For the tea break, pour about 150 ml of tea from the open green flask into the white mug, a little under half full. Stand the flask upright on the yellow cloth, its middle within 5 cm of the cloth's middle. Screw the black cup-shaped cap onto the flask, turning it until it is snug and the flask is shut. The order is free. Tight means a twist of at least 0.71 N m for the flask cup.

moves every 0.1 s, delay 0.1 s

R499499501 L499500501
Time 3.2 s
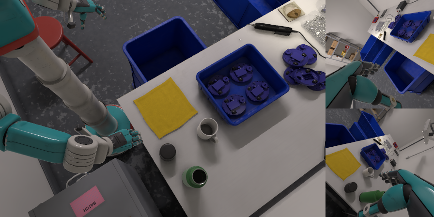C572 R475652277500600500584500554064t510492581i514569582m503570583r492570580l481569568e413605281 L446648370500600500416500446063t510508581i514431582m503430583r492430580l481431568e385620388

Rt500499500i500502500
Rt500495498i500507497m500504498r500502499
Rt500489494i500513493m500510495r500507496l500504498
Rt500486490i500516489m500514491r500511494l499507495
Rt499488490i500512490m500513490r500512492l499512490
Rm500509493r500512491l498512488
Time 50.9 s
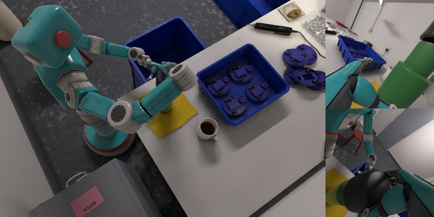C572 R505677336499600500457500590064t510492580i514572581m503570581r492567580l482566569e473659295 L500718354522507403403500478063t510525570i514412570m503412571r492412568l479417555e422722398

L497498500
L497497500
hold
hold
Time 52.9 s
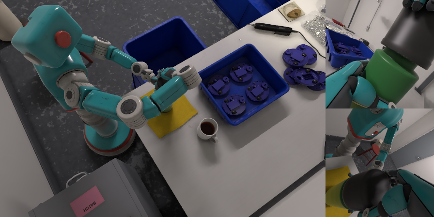C572 R505693338499600500424500565064t510492580i514573580m503570582r492567580l482566569e478663300 L504720337522507403403500478063t510516577i514424578m503423578r492423577l482426563e430716391

Lt500497501i500504502m500503501r500505503
Lt500496501i500504502r500501501l500502502
Lt500495502i500505503m500504502r500504502l500504503
Lt500493503i500506503m500504502r500505501
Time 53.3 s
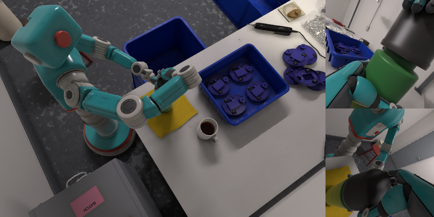C572 R505693338500600500424500565064t510492580i514573580m503570582r492567580l482566569e478663300 L504720337522507403403500478063t510511579i514427579m503426580r492427579l482428566e430716391

Lt500492503i500508503m500505502r500505501l500503502
Lt500492502i500509503m500505502r500502501
L497498499499500500500t500489502i500509503m500505501r500501500
Lt500488502i500510503m500505501
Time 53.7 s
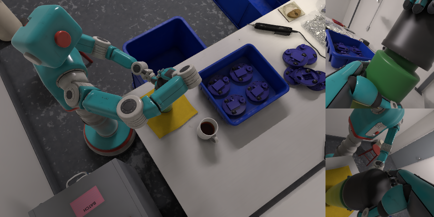C572 R505693338500600500424500565064t511492580i514573580m503570582r492567580l482566569e478663300 L504719338522507403403500477063t510509580i514428581m503429582r492429580l482430567e430716391

Ri498489504m501498501 Lt501486502i500511503m500505501r500503501l500502501
Lt501485502i499512504r500502501
Lt501483502i499513504m500506501
R498501500 Lt501482502i499515504r500504501
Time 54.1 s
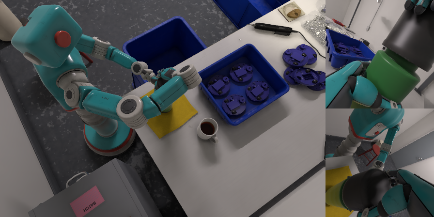C572 R505693338500600500424500565064t511492580i514576579m504570582r492567580l482566569e478663300 L504719338523507403403500477063t510508580i514427580m503430582r492429580l482431567e430716391

Lt501480502i500518504
Rt498511502i498486504m500499500 Lt501478502m500506501l500502501
Lt501476502r500504501
Lt501475502m500507501
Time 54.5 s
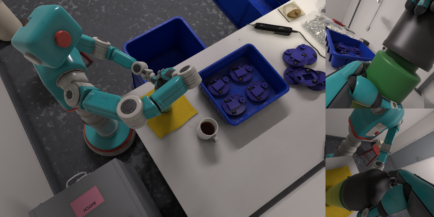C572 R505693338500600500424500565064t510492580i514573580m504570582r492567580l482566569e478663300 L504719338523507403403500477063t510508580i514429581m503431582r492430580l482431567e430716391

Lt500473501i500517504
Lt500471501r501504501l499502501
Lt501470501i499519504m500508501r501505501
R498501500499512500500 Lt501469500i499522504
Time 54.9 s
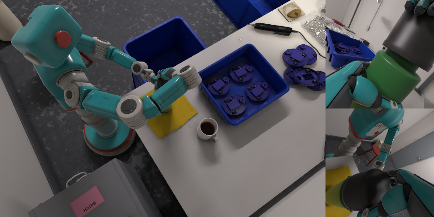C572 R505693338500600500424500565064t510492580i514572580m503570582r492567580l482566569e478663300 L504719338523507403403500477063t510508581i514427581m503431582r492430580l481431568e430716391

R497501500499534500500 Lt501467499i499524504m500509500r500505501l500502501
R497501500500550500500 Lt500466499r500506501
R496501500501556500500t502512502i499489503 Lt499465498i500523504m501510501
R496501501501557500500 Lt499463498i500525504m501511501
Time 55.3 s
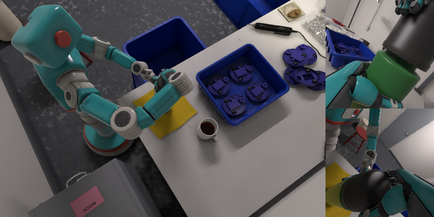C572 R505693338500600499476501597064t508491580i514572581m504570582r492567580l482566569e472666288 L503719338522507403403500478063t511507581i513428581m502430582r491430580l481431568e430717391

R497501502501557500500 Lt499462497m501512501r501507502
R497501503502557500500t504512503i498489503m499499500 Lt500461496i500526503l500502501
R497501503502557500500 Lt500459496i500527503
R497501503502557500500t506512503i498490503e499504498 Lt501457495m500512500
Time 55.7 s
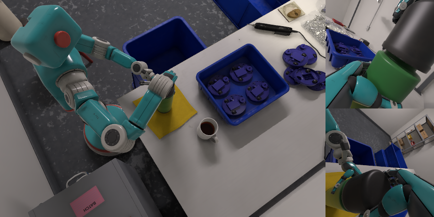C572 R504694338499600498554502584064t507490580i513571581m503569582r492567580l482566569e466671281 L503719338522507403403500478063t510508581i513430581m503431583r492430581l481432568e430717391

R498501503502557499500i499492503m500499500
R499501503502556499500 Lt501455493i500528503m500513500r500507501
R499501503501556499500 Lt501454492m500514500r500508501
R499501502501557499500 Lt501453491i500531502
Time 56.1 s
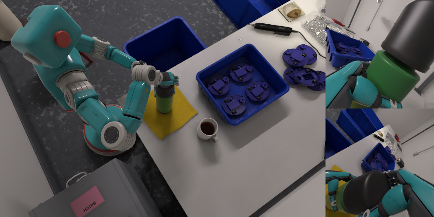C572 R504694339498600500598502518064t508491580i512574580m502570582r492567580l482566569e468665285 L503719338522506403403500477063t510507581i513428581m503430582r492430580l481432568e430717391

R499501502500557498500t507512503i500488504e513470534 Lt502452491i500532503m500515500r501509502
R499501502500557498500 Lt502451490i500533502m500516500
R499502502500557499500 Lt502450489i500534502m500517500r501510502
R499501502500557499500 Lt502449488i501536502r500511502l501502501
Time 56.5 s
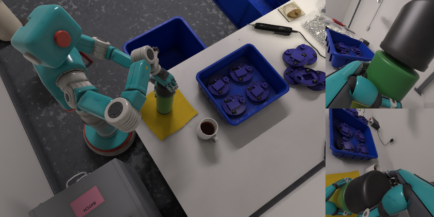C572 R504694339500600501580501440064t509491580i513575580m502570582r492567580l482566569e473653300 L503719338522506403403500477063t511506581i513428581m502430582r492429580l481432568e430717391

R499501502500557499500 Lt502449487i501537502m501519500
R499501501500544499500
R499501501500523500500i499486504m500496500r500496501
R498501501500507500500t505510502
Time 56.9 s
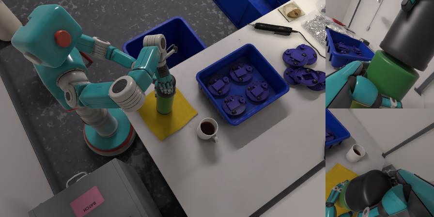C572 R505694339501600500533500405064t510492581i513576579m502571581r492568580l482566569e475651310 L504720338522506403403499478063t511506581i513427581m503430582r491429580l481432568e430716391

hold
Rt502509501i500487504m501495501 Lt500449487r501512502
R498501499 L496498496
R497501495t500508501i501487504m502494501 L495498494e504496502
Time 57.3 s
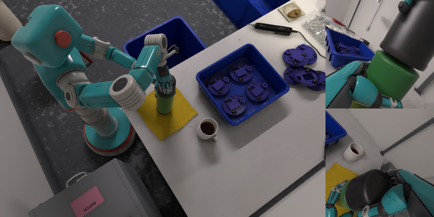C572 R504694339501600500532499405064t511494581i512575579m501572581r491568580l482566569e475651310 L504720338522506403403499477063t511506581i513427581m503429582r492429580l482432568e430716391

R496501492 L495498493e505495504
R495501491 L495498493e505494503
R496501493t499507501 L495498494e504495502
hold
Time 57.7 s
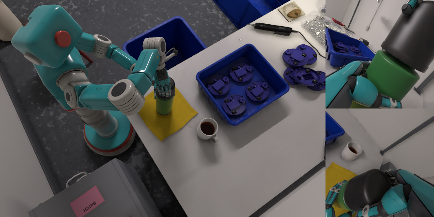C572 R503694336501600500532500405064t512493581i513574580m502571581r492567580l482566569e474651307 L503720336523507403403500477063t510506581i514428581m503429582r492429580l482431567e432714393

Rt497507501m501494501
hold
hold
Rt499504501i500494503m500497501r500498500
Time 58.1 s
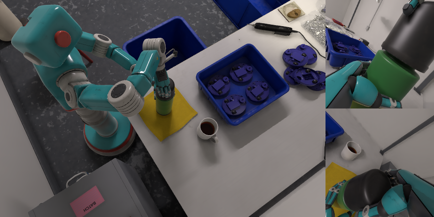C572 R503694336500600501532500405064t511493581i513574580m502571581r492567580l482566569e474651306 L503720336523507403403500477063t510506581i514428581m503429582r492429580l482431567e432714393

Rt501500500i500501500m500500499r500501500
Rt501498500i500501499m500502499r500502500l500502499
Rt500497499i500501498m500505497r500505499l500505497 Lt500450487i500538501r501513502l499502501
Rt500493497i500505495m500510494r500511495l500508494
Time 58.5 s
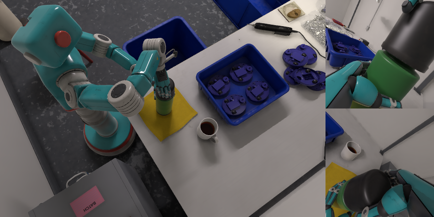C572 R503694336500600500532500405064t511487580i513579577m502573580r492570580l482568568e474651307 L503720336523507403403500477063t510506581i514428581m503429582r492429580l482431567e432714393

Rt499492495i501505494m500506496l500506496
R498500500t498493495i502505494m501502499l500505496
Rt498498498i502501496l500503498
Rt500501500i501497502 L496498499
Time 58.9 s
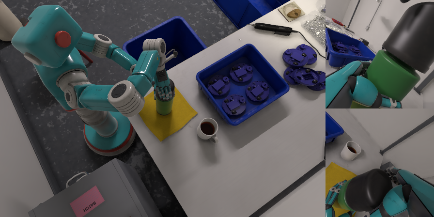C572 R503694335501600500532500405064t509481575i514584572m503579577r492579575l482576562e474651307 L503720335522507403403500478063t510506581i515428581m503430582r492429580l482431567e432714392

Rt501502501i500495505
Rt501502501
hold
R500497500t500495496i500505496m500507495r500507495l499505495
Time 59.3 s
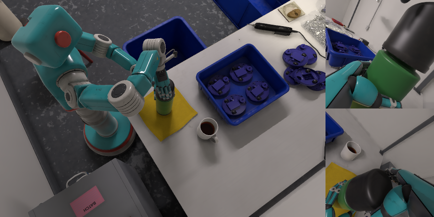C572 R503694336501600500532500405064t510483576i514580576m503578577r492579575l482576562e474651307 L503720335522507403403500478063t510506581i515428581m503430582r493429580l482431567e432714392

R503493499t500494495i500506495
R504492498500488500500l499505495
R502495499500467500500r500502498l499502497
R499498501500451500500e490501475 Lt501450488i498537501m500518500
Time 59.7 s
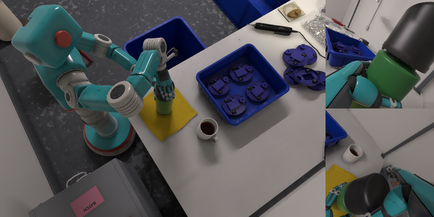C572 R505692335500600500551500414064t510477572i514585572m503585573r492586570l480581556e473651303 L503720335522507403403500478063t510506581i515428581m503430582r493429580l482431567e432714392

R498499501500445500500
R498500501500444500500
R498500501500445500500
R497499502500445500500
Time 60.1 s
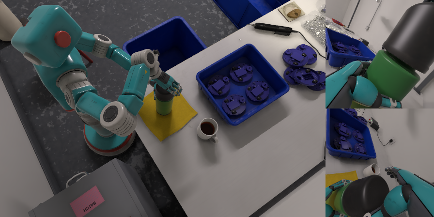C572 R505692336500600501598501478064t510477571i514586571m503585573r492586570l480581557e468658289 L503720335522507403403500477063t510506581i515428581m503430582r492429580l482431567e432714392

R497499502500444500500
R497500501500444499500
R498500500500445499500
R497499500500445500500
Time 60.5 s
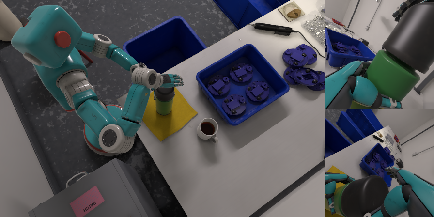C572 R504692336499600501583500556064t510477571i514586571m503585573r492586570l480581557e465671280 L503720335522507403403500477063t510506581i515428581m503430582r492429580l482431567e432714392

R497499500499444500500 Lr500514502l498502501
R497499500500444499500
R497499499500444499500
R497499499500444499500t500503503i500499501r500496503l501498502
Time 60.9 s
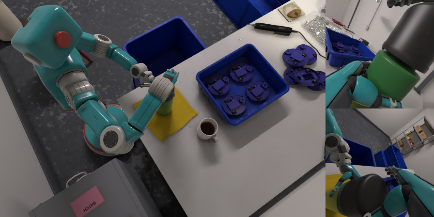C572 R504692336499600500516501599064t510477571i514586571m503585573r492586570l480581557e467669282 L503720335522507403403500477063t510506581i515428581m503430582r492429580l482431567e432714393

R497499500500444499500t500508505i500496503m500498501e518483527
R497500501501456500500t500502501m500496503r500496503l501497503
R497502501501478500500t500502502i500495504m500496504r500496503
R497503500i500496503m500496503
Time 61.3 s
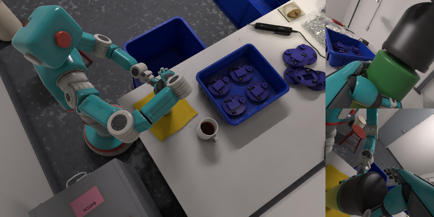C572 R504692336499600500458499591064t510481574i514582575m503582575r492582574l482576562e472664290 L503720335522507403403500477063t511506581i514428581m503430582r492429580l482431567e432714392

Rm500497502
Rt500503502m500499500
Rt500513505i500491503m500495501 Lt501451489i499538501
Rt500508503i500494502m500497501r500494504l500496503
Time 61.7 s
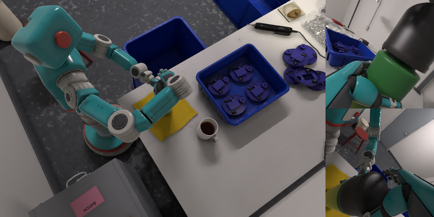C572 R504693336499600500457500590064t511484577i514577577m503579577r492580575l482576562e472664290 L503720335523507403403500477063t511506581i514428581m503430582r492429580l482431567e432714392

Rt499505502i500496502m500497502r500493504l500495504
Rt500503501i500499501
Rt499503502m500499501r500496502l499498501
Rt500504502i500498501m500498501l500499501
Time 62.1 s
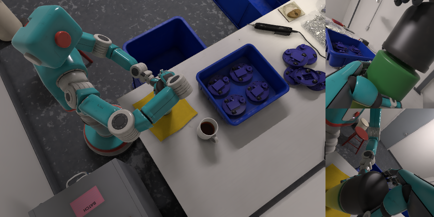C572 R504693336499600500458500591064t511487578i514572579m503576579r492573579l482570567e472664290 L503720335523507403403500477063t511506581i515428581m503430582r492429580l482431567e432714393

Rt500506502i500497501m500497501r500497501l500499501
Rt500508503i500496502m500496502l500499501
Rt500510503i500495502m500496502r500497500
Rt500512503i500495502m500496502l500498501
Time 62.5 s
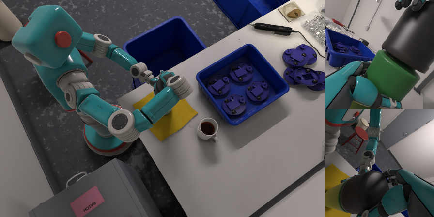C572 R504693336499600500458500591064t510489580i514569581m503572580r492570580l482568568e472664290 L503720335523507403403500477063t510506581i515428581m503429582r492429580l482431567e432715393

Rt500514503i500493503m500496502r500497500l500498501 Lr500515502l500502501
Rt500515503i500491503m500496502l500498501
Rt500517502i499489503m500496501r500498500
R497503501t500519502i499487503
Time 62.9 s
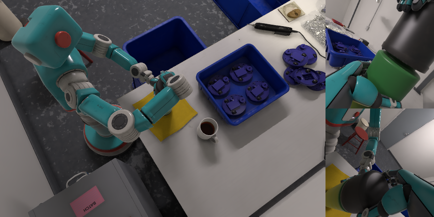C572 R504693336499600500458500591064t510491580i514570582m503569582r492567580l482566569e472664290 L503720335523507403403500477063t510506581i515428581m503429582r492429580l482431567e432715393

R497509502t500520502i499487503m500496500
R498511502500510500500t500521502i500486503
R499510501499530500500t500524502m500495501
R500509501500545500500t500525502i499485503
